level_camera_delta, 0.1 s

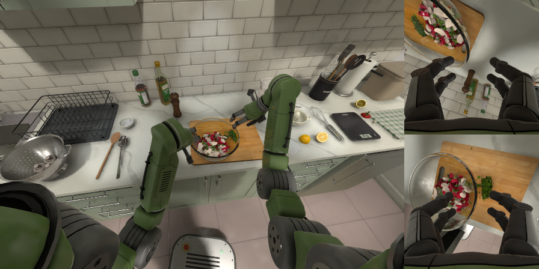R 179 517 486, -33 91 27, 90 21 39, 65, tips 18 -41 146, 18 40 146, -18 40 146, -18 -41 146. L -72 515 374, 5 84 54, -89 29 -36, 65, tips 18 41 146, 18 -40 146, -18 -40 146, -18 40 146. Camera 1617, 0 78 62, 100 0 0

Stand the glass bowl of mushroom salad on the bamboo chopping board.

R504482485500500500501t500500500i500501500m500501500r500499500 L493484481503500499501t500500500i500499500m500500500r500500500
